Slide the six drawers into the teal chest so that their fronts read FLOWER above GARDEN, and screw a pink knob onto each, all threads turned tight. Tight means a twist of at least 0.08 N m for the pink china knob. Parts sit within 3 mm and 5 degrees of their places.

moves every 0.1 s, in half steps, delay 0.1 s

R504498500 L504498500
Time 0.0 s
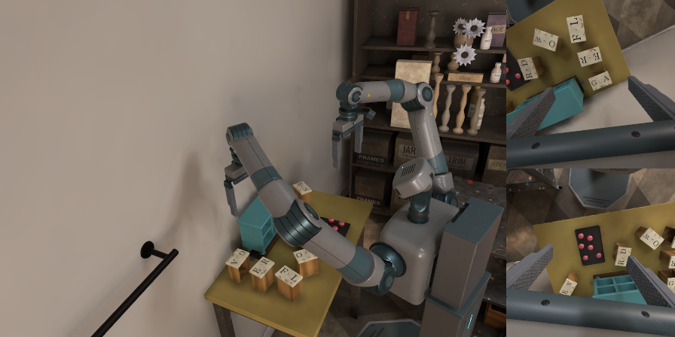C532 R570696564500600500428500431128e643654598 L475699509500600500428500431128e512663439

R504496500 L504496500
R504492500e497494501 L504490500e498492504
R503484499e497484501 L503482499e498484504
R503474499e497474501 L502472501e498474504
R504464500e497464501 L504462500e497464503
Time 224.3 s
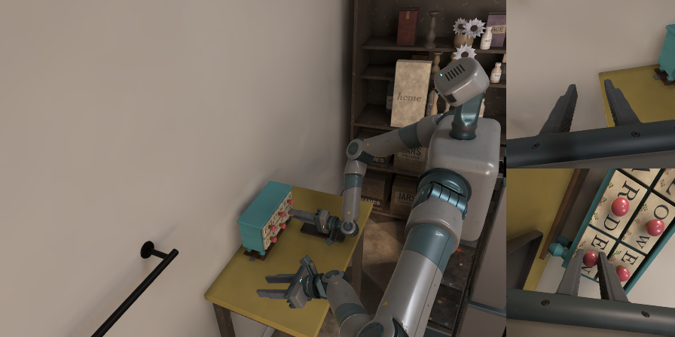C532 R512776587412500548484406471025e596719612 L481741456421543544549500587048e545671352

R499496502412498546500e540530514
R499496502376498566500
R498496504365500572500
R500496504359500574500e564550507
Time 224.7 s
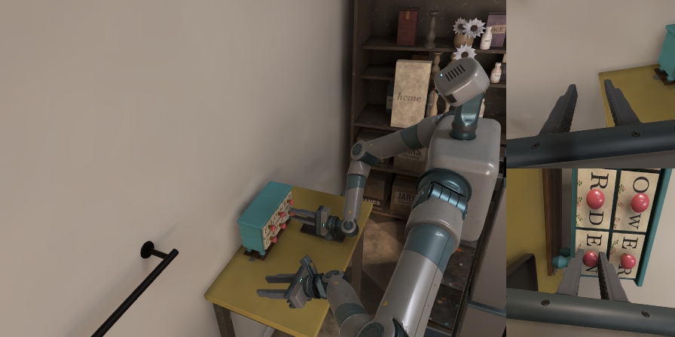C532 R512776587412500548518408534025e604725614 L481741456421543544549500587048e545672352

R500496504359500574500
R500496504357500575500
R500496504357500575500e560546496
R500498504357500575500
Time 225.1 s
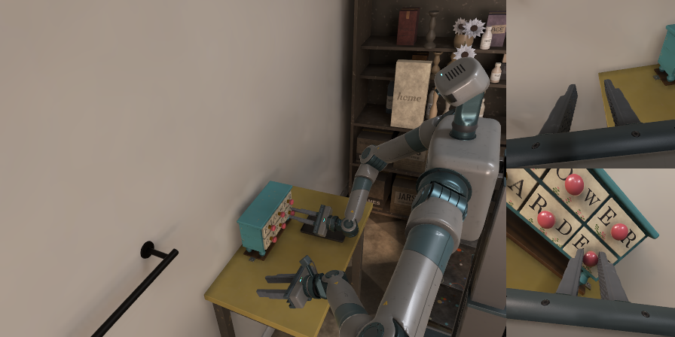C532 R512775587412500548544462581025e614733615 L481741456421543544549500587048e545671352

R500498504359500576500e552542489
R500498504359500576500
R500498504359500576500e547540485
R500498504357500575500
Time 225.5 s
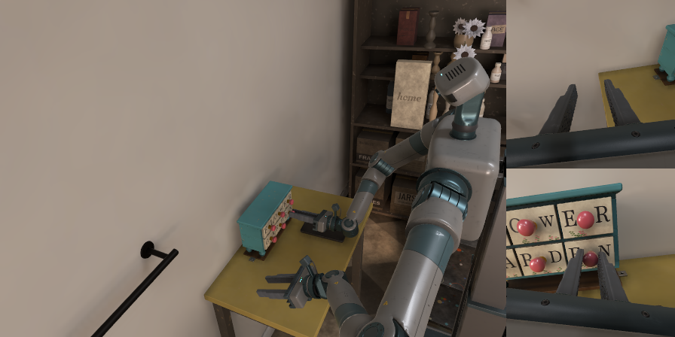C532 R512775587412500547539557572025e623740612 L481741456421543544549500587048e545671352

R500500504358500574500
R500500504358500574500e544536477
R500500504359500574500
R500500504358500574500e537532474
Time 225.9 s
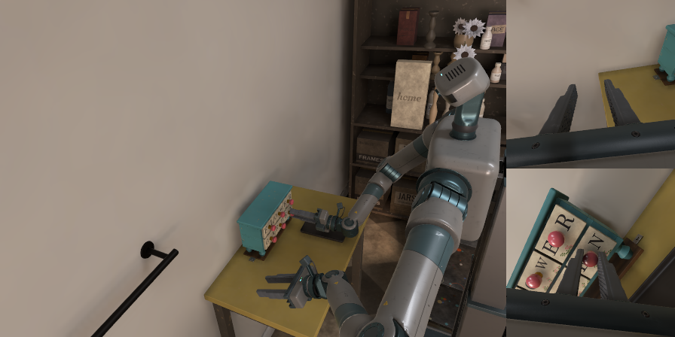C532 R513776587412500547509598517025e631746609 L481741456421543544549500587048e545671352

R498500504365500570500
R498500504401500552500
R498498504451502525512
R498498504520502489500e487492505
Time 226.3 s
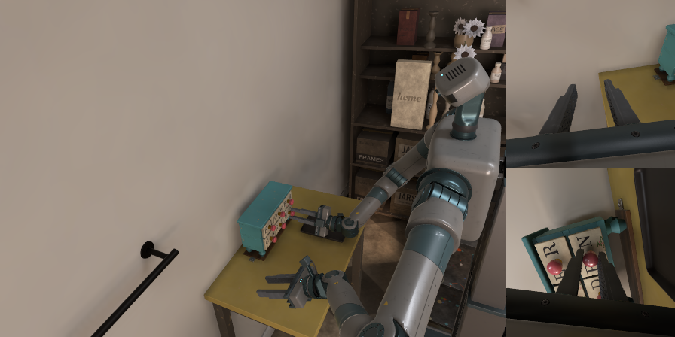C532 R512776588412499548477588459037e636750605 L481741456421543544549500587048e545672352

R501498498578500458500
R503498497616500437500e462470525
R505498498633500429500
R504498500641500426500e453464526
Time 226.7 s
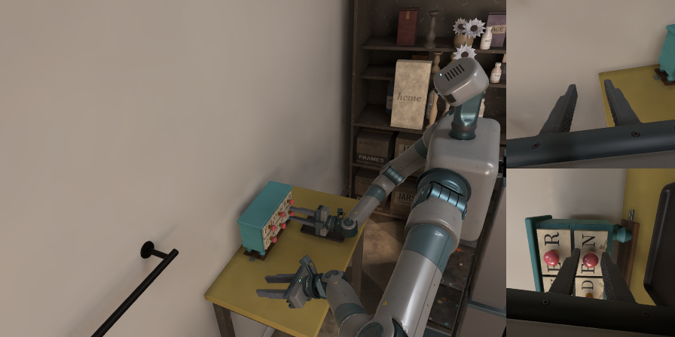C532 R512776587412500548509598518037e631746608 L481741456421543544549500587048e545672352

R502498501641500426500
R502498501643500425500e450460523
R502498501641500426500
R502498501641500426500e446456517
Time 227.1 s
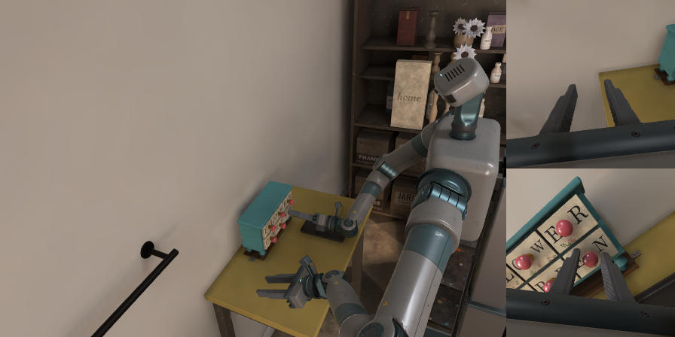C532 R512776587412500547539555573037e624740612 L481741456421543544549500587048e545672352

R504498502641500426500
R502498501643502425500e442454511
R504498502643502425500
R502498501642500426500e438452505
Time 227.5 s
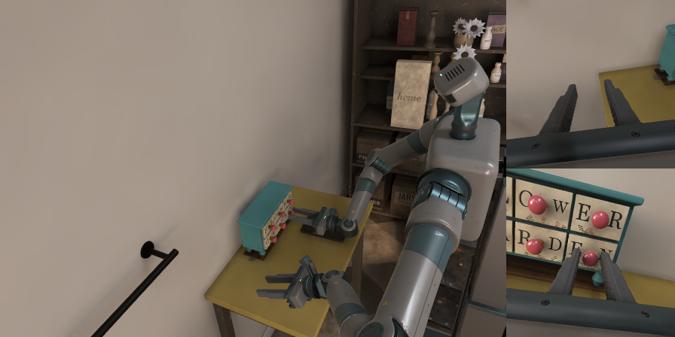C532 R512776587412500548546470584037e615733614 L481741456421543544549500587048e545671352

R503498503641500426500
R501498503641500426500
R502498501641502424500e431446494
R502498501641502424500
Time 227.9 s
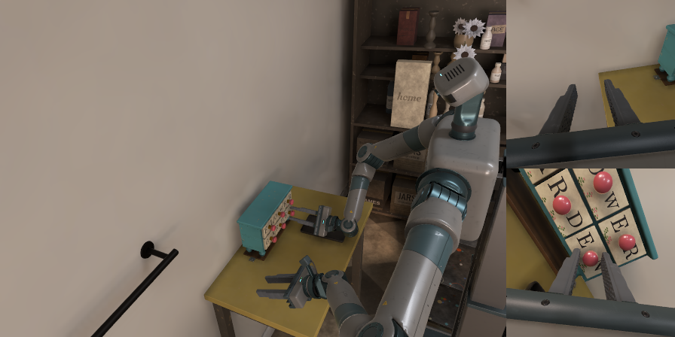C532 R512776587412499547518407533037e606726615 L481741456421543544549500587048e545671352

R502496501635502430500
R503498503597502447500
R503498503547502474481
R501498503478500511500e508506501
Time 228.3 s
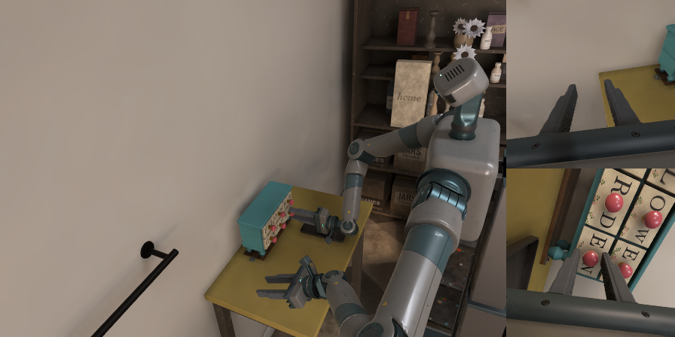C532 R512776587412500548486404474035e597719613 L481741456421543544549500587048e545671352

R502498501421500541500
R501498503382500562500
R501498503365500572500e563550510
R501498503361500575492
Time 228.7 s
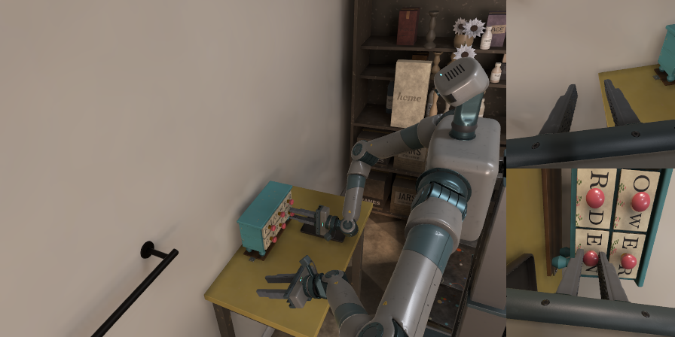C532 R512776587412500548519408534025e604725614 L481741456421543544549500587048e545671352

R501498503359500574500
R501498503359500574500e559548498
R501498503359500576500
R501498503359500576500e553544491
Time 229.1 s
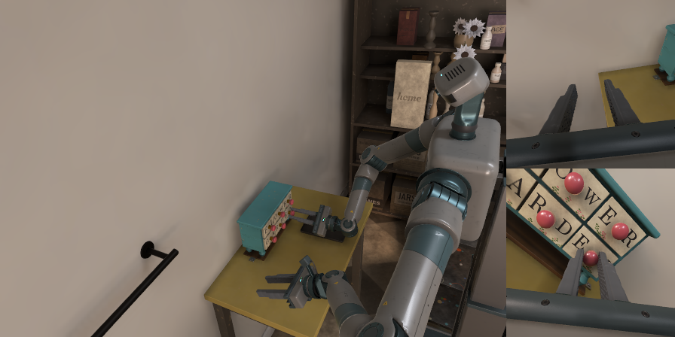C532 R512776587412500548546472584025e614733614 L481741456421543544549500587048e545671352

R501498503359500576500
R501498503359500576500e551540486
R501498503359500576500
R501498503359500576500e546536482
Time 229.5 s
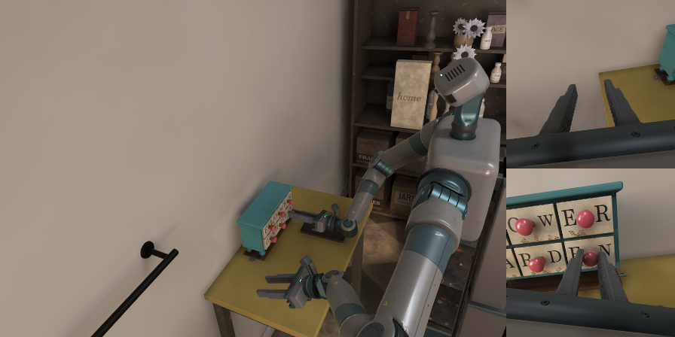C532 R512776587412500548542548577025e623740612 L481741456421543544549500587048e545671352

R501498503359500576500
R501498503359500576500e541534478
R501498503359500576500
R501498503359500576500
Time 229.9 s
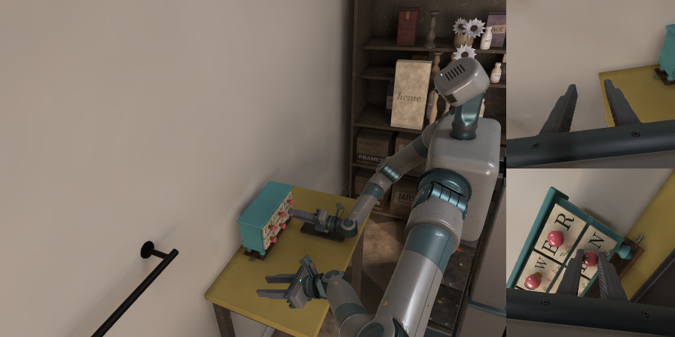C532 R512776587412500548509598516025e630746608 L481741456421543544549500587048e545671352

R501498503365500570500e537532474
R501498503401500552500
hold
R501498503
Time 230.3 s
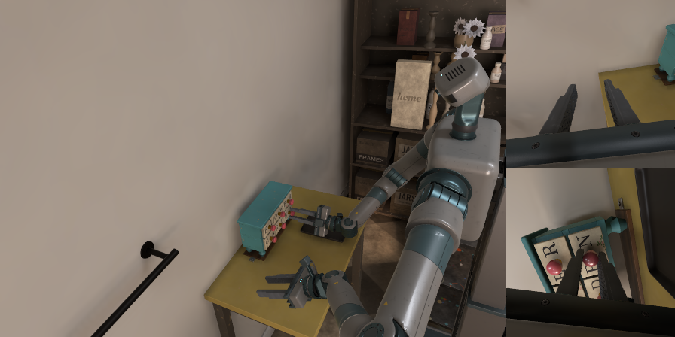C532 R512776587412500548477587457025e635750605 L481741456421543544549500587048e545672352

hold
hold
hold
R501498503544500477512
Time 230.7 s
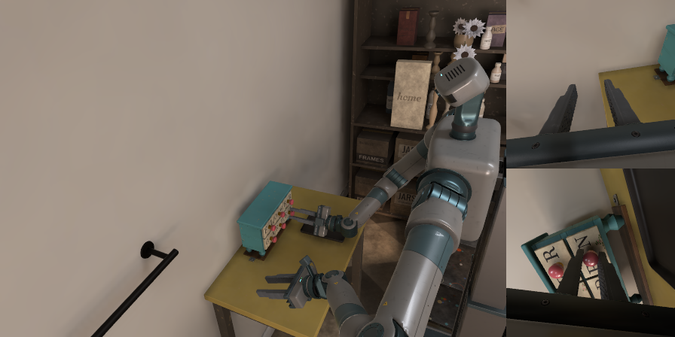C532 R512776587412500548476586456025e636750605 L481741456421543544549500587048e545672352

R504498502588500454500e472476521
R504498502624500434500
R503498499635500428500e454464527
R503500499641500426500
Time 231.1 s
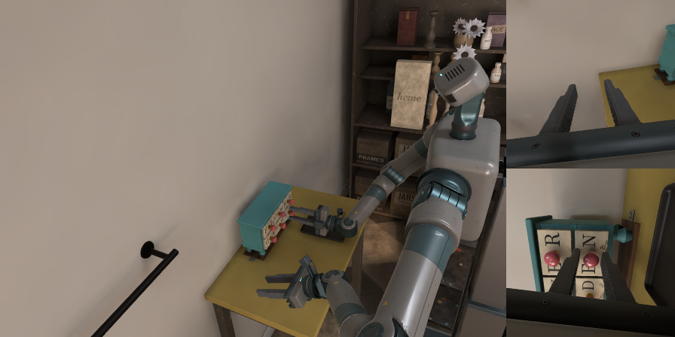C532 R512776588412500548504600508037e631747608 L481741456421543544549500587048e545672352

R503498499641500426500e452462523
R504500502641500426500
R504498502641500426500e449458520
R504498502641500426500
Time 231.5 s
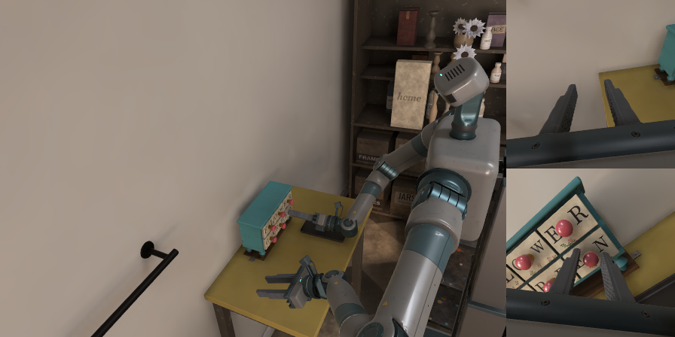C532 R512776587412500547539556573037e624741612 L481741456421543544549500587048e545671352

R502498501643500425500e445456514
R502498501643502425500
R502498501643500425500e439454507
R502498501641500426500
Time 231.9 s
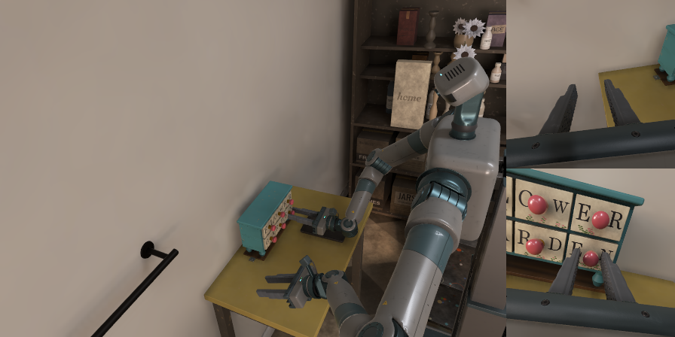C532 R512776587412500547544460580037e616734614 L481741456421543544549500587048e545671352

R501498503641500426500e436448504
R501498503641502426500
R501498503641502426500
R504498502641502424500e429446488
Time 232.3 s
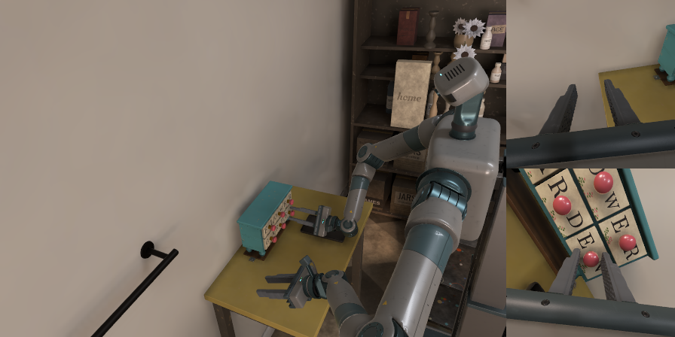C532 R512776587412499547518407533037e606726614 L481741456421543544549500587048e545671352

R504496502635502428500
R503496503599500448500
R501498503549500475481
R501498503478500511500
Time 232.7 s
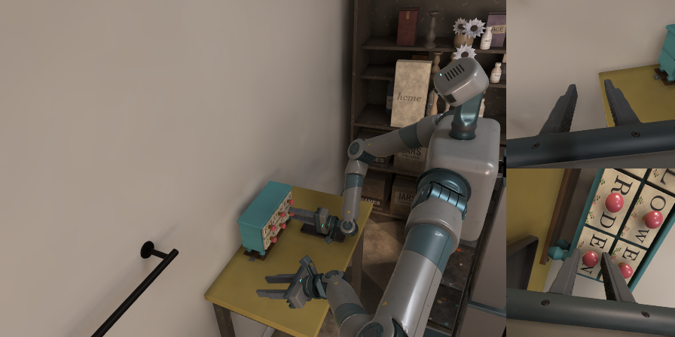C532 R512776588412499547487404474025e597719613 L481741456421543544549500587048e545671352

R502498501421500541500
R502498501382500562500e556546512
R501498503365500572500
R501498503359500574492
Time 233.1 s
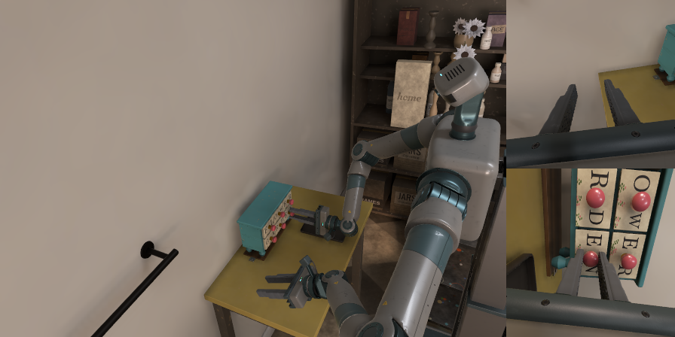C532 R512776587412500548519408534025e605725614 L481741456421543544549500587048e545671352

R501498503358500574500e562550502
R501498503359500574500
R501498503359500574500e554544494
R501498503359500576500
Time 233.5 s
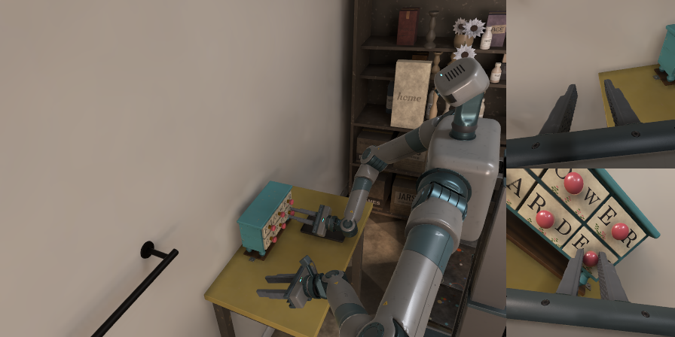C532 R512776587412500548544461581025e615733614 L481741456421543544549500587048e545671352

R501498503359500576500e552542489
R501498503359500576500
R501498503359500576500e548538483
R501498503359500576500
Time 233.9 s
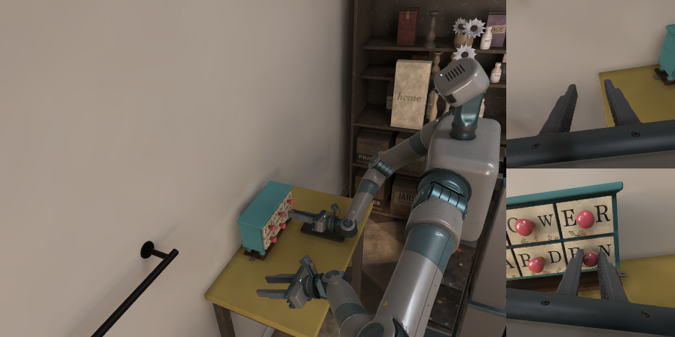C532 R512776588412500548542547577025e623740612 L481741456421543544549500587048e545672352

R501498503359500576500e543534479
R501498503359500576500
R501498503359500576500e540534477
R501498503359500576500
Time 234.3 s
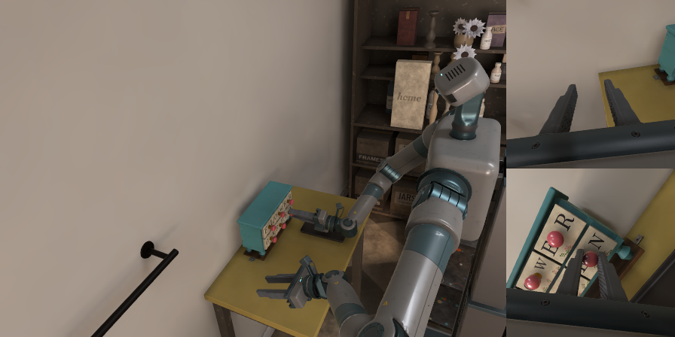C532 R512776588412500548509598516025e631746608 L481741456421543544549500587048e545672352

R501498503365500572500e534530475
R501498503401500552500
R501498503451500525512
R502498501522500489500
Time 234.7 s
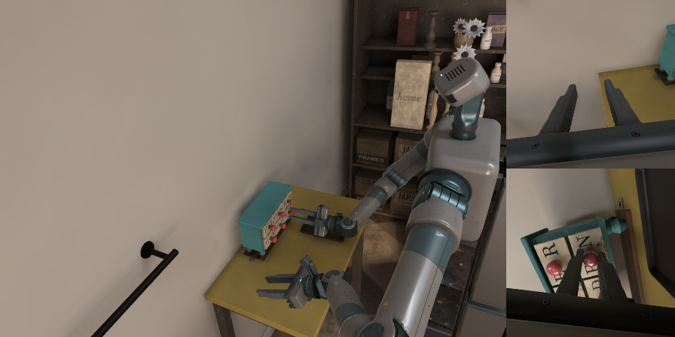C532 R512776588412500548478588459025e635750605 L481741456421543544549500587048e545672352

R502498501579500459500e476480516
R502498501618500438500
R502498501635500428500e458464528
R502498501641500426500
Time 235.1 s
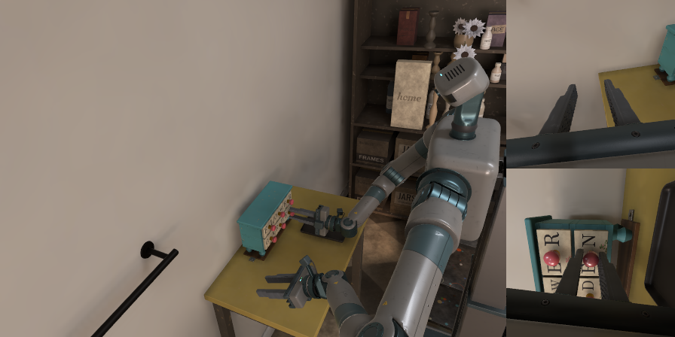C532 R511776588412500548510598518037e631747608 L481741456421543544549500587048e545672352

R504498500641500426500e453462526
R504500500641500426500
R504498502641500424500e450458523
R504498502643500425500
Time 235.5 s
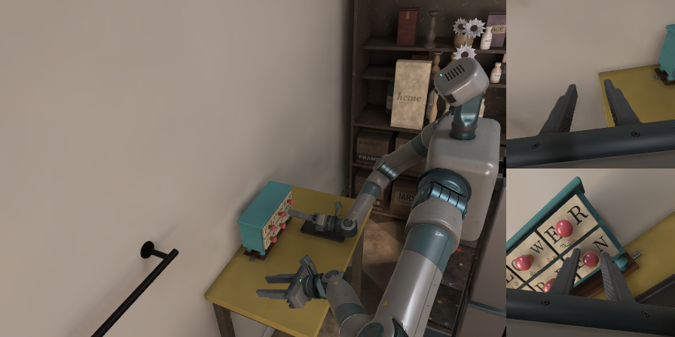C532 R512776588412500548539556573037e624741612 L481741456421543544549500587048e545672352

R502498501643500425500e444456516
R502498501641500426500
R502498501641500426500e440452510
R502498501641500426500
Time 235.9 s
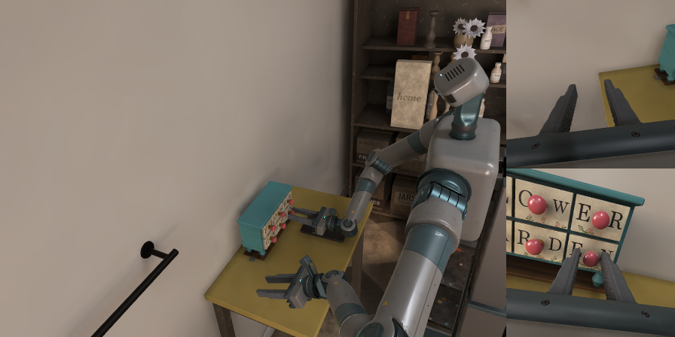C532 R512776587412500547545471584037e616734614 L481741456421543544549500587048e545672352

R503498503641502424500
R503498503643502425500e436450498
R502498501641502426500
R502498501641500426500e428444490
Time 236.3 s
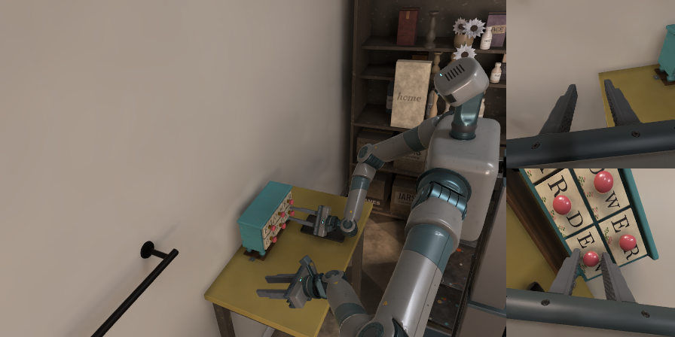C532 R512776588412500548518407532037e606726615 L481741456421543544549500587048e545671352

R502498501633500429500
R503496503599500448500
hold
R503498503522502488500
